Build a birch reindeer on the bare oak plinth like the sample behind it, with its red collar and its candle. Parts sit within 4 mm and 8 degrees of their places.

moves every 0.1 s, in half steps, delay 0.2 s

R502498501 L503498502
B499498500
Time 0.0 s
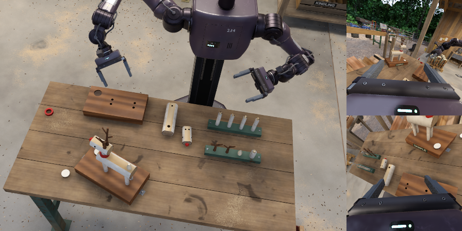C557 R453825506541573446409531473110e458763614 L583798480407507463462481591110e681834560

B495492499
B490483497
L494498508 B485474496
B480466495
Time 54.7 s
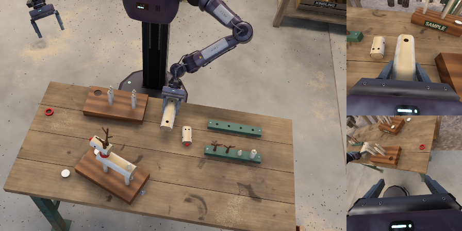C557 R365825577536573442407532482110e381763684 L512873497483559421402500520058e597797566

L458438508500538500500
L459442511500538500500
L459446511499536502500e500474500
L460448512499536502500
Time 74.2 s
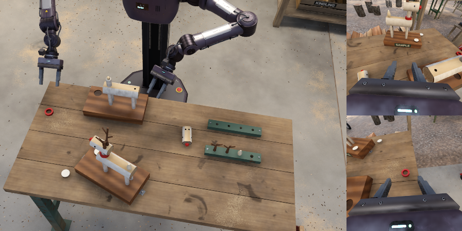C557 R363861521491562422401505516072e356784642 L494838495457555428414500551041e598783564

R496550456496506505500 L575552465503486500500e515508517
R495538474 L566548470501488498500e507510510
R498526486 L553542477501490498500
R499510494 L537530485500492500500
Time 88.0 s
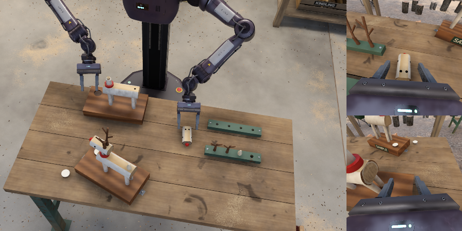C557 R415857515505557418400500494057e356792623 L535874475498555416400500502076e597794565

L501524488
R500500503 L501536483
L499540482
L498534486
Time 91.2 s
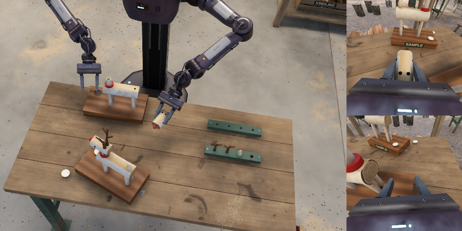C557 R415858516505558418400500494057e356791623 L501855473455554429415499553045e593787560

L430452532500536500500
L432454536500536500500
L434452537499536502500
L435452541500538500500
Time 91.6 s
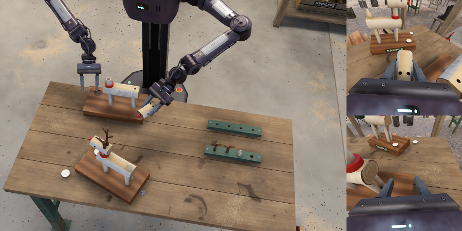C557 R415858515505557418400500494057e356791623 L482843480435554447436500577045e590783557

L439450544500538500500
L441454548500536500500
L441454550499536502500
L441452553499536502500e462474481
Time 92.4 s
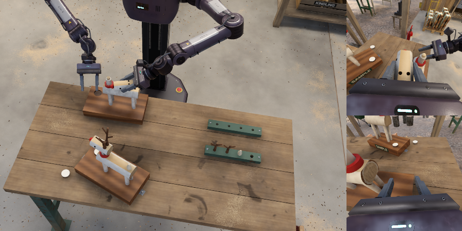C557 R414858515505557418400500494057e356791623 L455823500416554490488500599045e578773549

L441478553500528500500
L440498542500520500500
L452510526499510502500
L470510512499504502500
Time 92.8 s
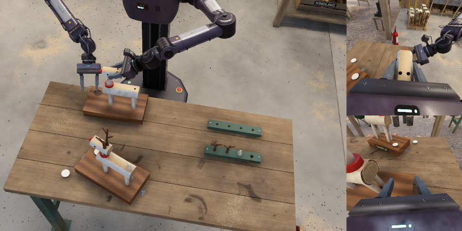C557 R414858515505557418400500494057e356791623 L441817512417555510512500599045e568769546

L489504504
L502500501
hold
hold
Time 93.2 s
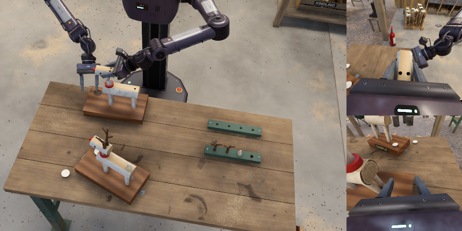C557 R414858515505557418400500494057e356791623 L435819514417554513515500599045e561770543

R502498501
hold
L502506504
L502518504
L502524504
L503524502
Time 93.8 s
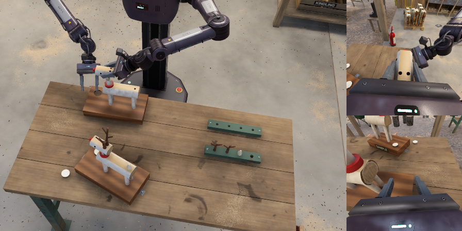C557 R414857515505557418400500494057e356791623 L435819514417554512515500599045e561771543

L503522502
L502520501
L502514501
hold
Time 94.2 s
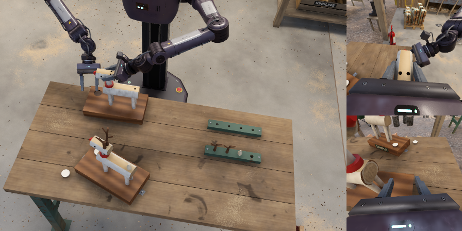C557 R414857515505557418400500494057e356791623 L435825515417554513515500599045e561774543

hold
L503500502498500499517
hold
hold
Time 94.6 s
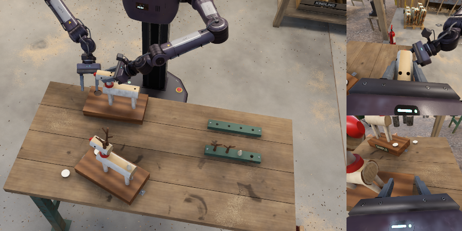C557 R415857515505557418400500494057e356791623 L435827515417554512515500599045e561774543

hold
hold
hold
hold
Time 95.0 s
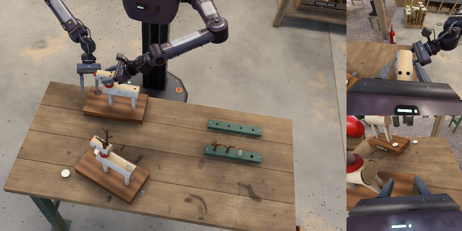C557 R414858515505557418400500494057e356791623 L435828515417555512515501599062e561774542

hold
L517488501
L535478497502500501483
L556470493502496501500
L575472492500492500500
L588488494500482500500e577490534
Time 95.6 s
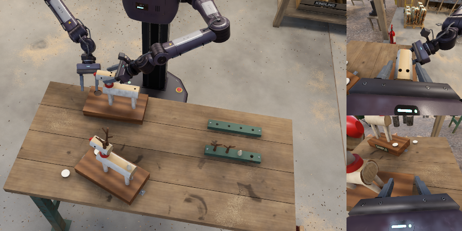C557 R414858515505557418400500494057e356791623 L438825514417554512515500599062e564773544

L595510495500472500500
L595524495500466500500
L593528494500464500500
L593530491500464500500
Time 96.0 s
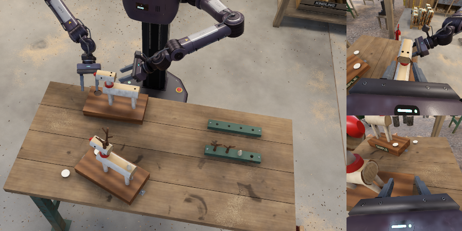C557 R415857515505557418400500494057e356791623 L457823512416554501501500600045e581772551

L594530486500464500500
L592530485501464498500
L592528482501464498500
L593530481500464500500
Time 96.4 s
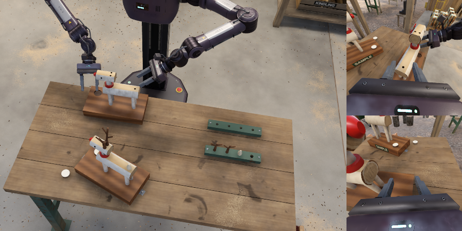C557 R415857515505557418400500494057e356791623 L477830510419554477473500596045e598777565

L591530480500464500500
L593530478500464500500
L592528475500464500500
L592528472500464500500
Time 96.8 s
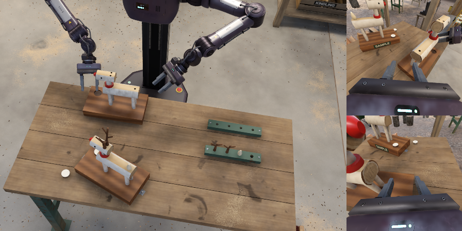C557 R415857515505557418400500494057e356791623 L498836506429555456448500585045e608782579

L590528471500464500500
L593530468500464500500
L594530466500464500500
L592530465498462499500
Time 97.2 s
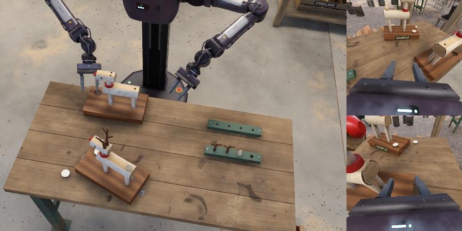C557 R415857515505557418400500494057e356791623 L518843500443555438426500568045e613784591

L592528462498462499500
L590528461500464500500
L592528460500464500500
L591528457500462500500
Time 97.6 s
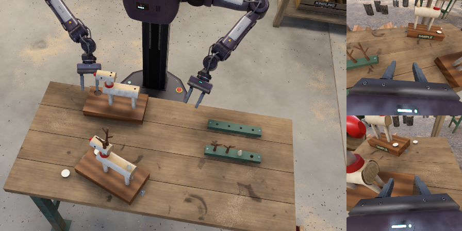C557 R415857515505557418400500494057e356791623 L539850492463554425410500544045e614785596

L593528455500462500500e494500472
L591528454500464500500e491498465
L588526451498464499500
L589528450498464499500
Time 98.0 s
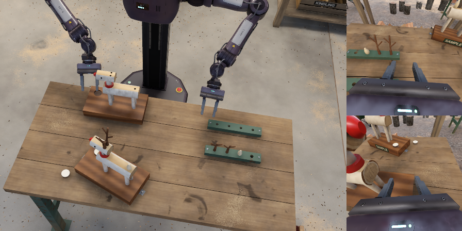C557 R415857515505557418400500494057e356791623 L560857482485555418402500518045e614786594

L589528450500464500500
L584528446500464500500
L577530443500468500500
L561532444500476500500
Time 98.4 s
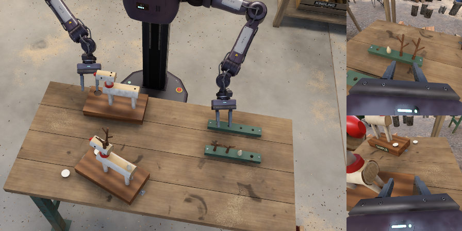C557 R415857515505557418400500494057e356791623 L580864471508555417400500490045e611786586

L542530449500486500500e462512441
L525524461500494500500
L512514474
L503508490
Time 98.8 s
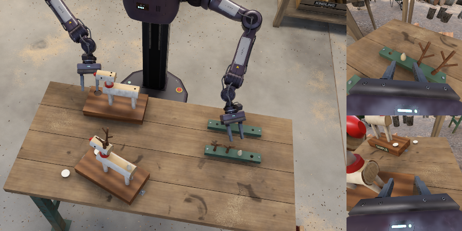C557 R415857515505558418400500494057e356791623 L594871458523555419404499472045e604789573

hold
hold
hold
hold
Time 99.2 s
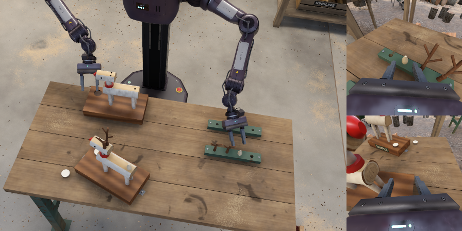C557 R415857515505557418400500494057e356791623 L596873454524555420404499472045e602790570

hold
L498496503
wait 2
L499498502
hold
L500500500
L502504491498498499500
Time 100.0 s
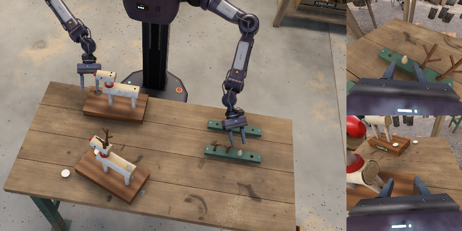C557 R415857515505557418400500494057e356791623 L595873454523555420404499472045e602790570

L503510480
L506518469
L508522466
L508516473
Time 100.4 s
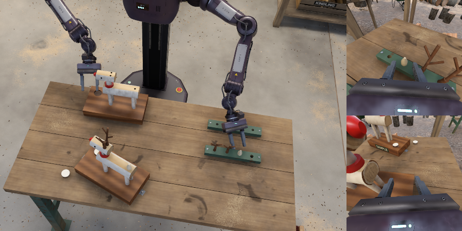C557 R415857515505557418400500494057e356791623 L596875451524554419404500471045e600791568

L505510484
L503502492
hold
hold
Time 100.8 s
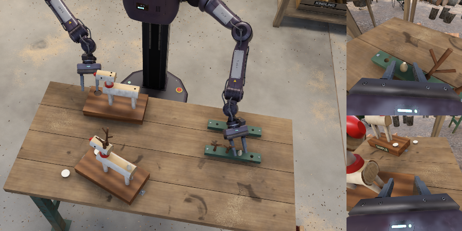C557 R415857515505558418400500494057e356791623 L598879445524554419404500471045e594795562

L499498504501500498465
hold
hold
hold
hold
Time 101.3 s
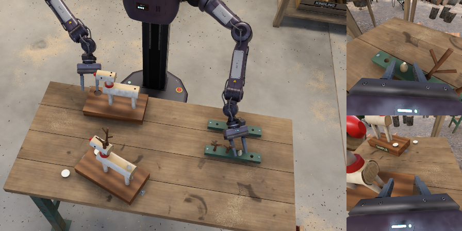C557 R415857515505557418400500494057e356791623 L598879445525554420404500471045e594795562

hold
hold
hold
hold
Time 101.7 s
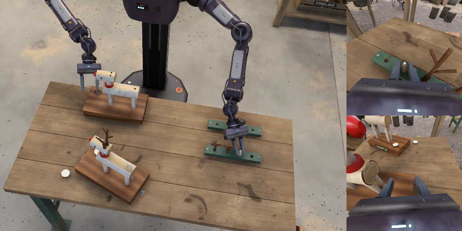C557 R415857515505557418400500494057e356791623 L598879445525554420404500471020e594795562

hold
L499480502
L499462502
L495444506
L489436514500502500500
L468448528500508500500
L447472545500512500500
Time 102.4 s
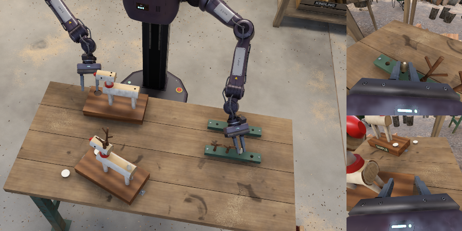C557 R415857515505557418400500494057e356791623 L597872445525554420404501471020e597792564

L432490559500514500500
L423496567500518500500e522488530
L418496568500518500500
L416496567499518502500
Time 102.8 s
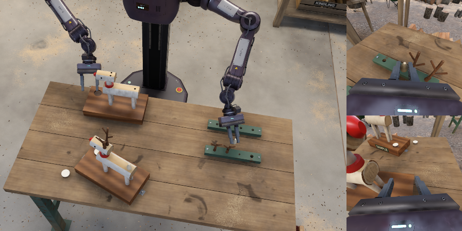C557 R415857515505557418400500494057e356791623 L587865454518555418402501478020e603788572

L414494565499520502500
L413490564500520500500
L412486561500520500500
L410484557500520500500
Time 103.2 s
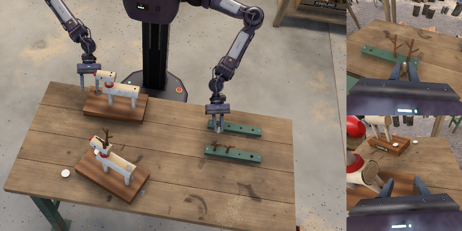C557 R415857515505557418400500494057e356791623 L568864468506554416400500493020e608786579

L410482557500520500500
L409478556500520500500e496492492
L408474550500520500500
L408470548500520500500
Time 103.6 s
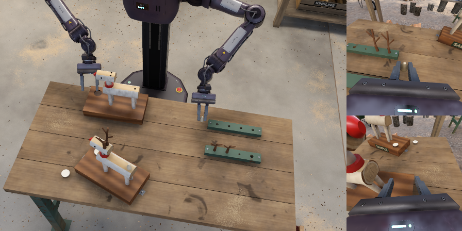C557 R415857515505557418400500494057e356791623 L548861481494554416400500508020e609787582

L408470548500520500500
L407466545500520500500
L405460541500520500500
L406458536500520500500e475488458
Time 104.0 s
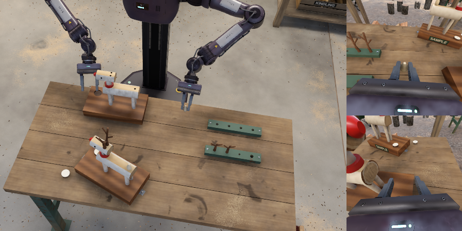C557 R415857515505557418400500494057e356791623 L528855492481554418403501523020e608785579

L409456533500520500500e467482454
L408452530500520500500e461478450
L410448529500520500500
L410446525500520500500
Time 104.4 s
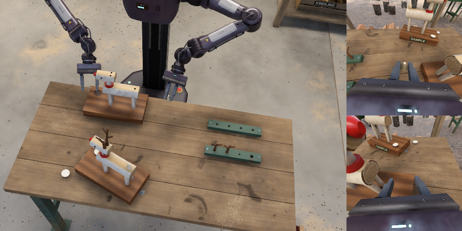C557 R415858515505558418400500494057e356791623 L507846499469554422407501537020e603783571

L410444522502518501500
L413444519502518501500
L421446515500518500500
L430456512500516500500e448472465
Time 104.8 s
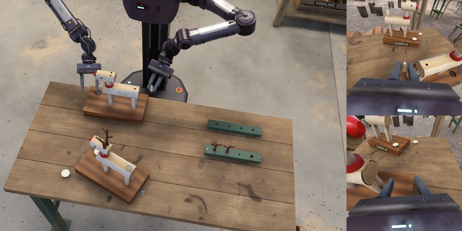C557 R415857515505557418400500494057e356791623 L487835504458555428414500551020e592778559

L446486511500512500500e460482477
L461512508500508500500e471504482
L482526504499504502500e486516489
L496524502499502502500e496516495
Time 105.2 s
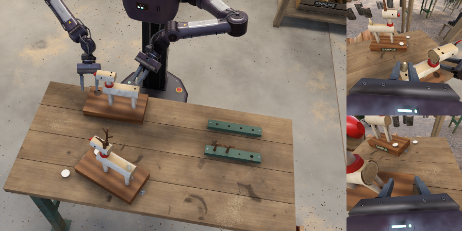C557 R414857515505557418400500494057e356791623 L471827507450555433420501560020e581772552

L502514501
L503504502
hold
hold
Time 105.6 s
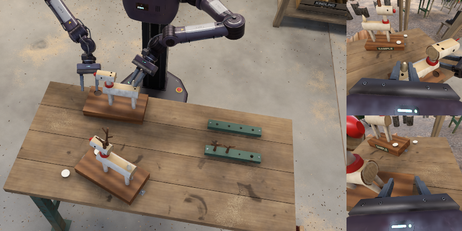C557 R415857515505557418400500494057e356791623 L468832507448555434422500562020e580775550

hold
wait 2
L504498501
hold
hold
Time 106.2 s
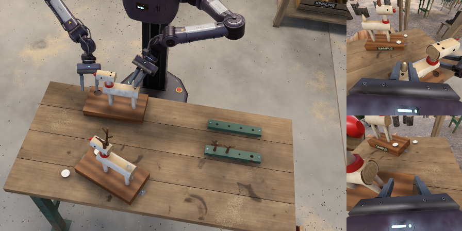C557 R415857515505557418400500494057e356791623 L468832507448555434422500562020e580775550

hold
L505508506
L508520509
L507524508
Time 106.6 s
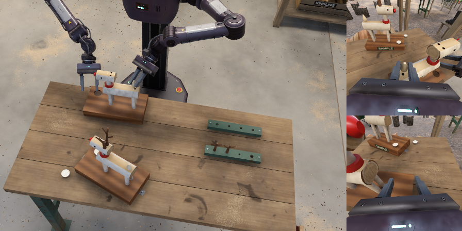C557 R415857515505557418400500494057e356791623 L468832507448554434422500562020e580775551

L503522502
L502520501
L502518501
L503510502
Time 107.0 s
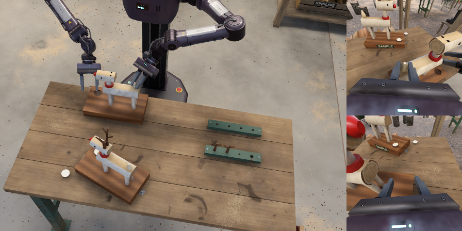C557 R415857515505557418400500494057e356791623 L469837508448555434422500562020e581778551

hold
hold
hold
L502502501501500498517
hold
